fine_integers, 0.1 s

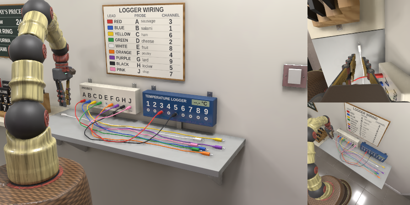R 590 389 83, -1 -1 -100, 99 -11 -1, 22. Base. Camera -636 -837 549, 83 48 -28, 49 -87 -3
58979,38874,8345,-23336,-20998,200,2169,0,0,0

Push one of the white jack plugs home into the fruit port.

59815,40618,5131,-22489,-21817,132,2168,1,2,2
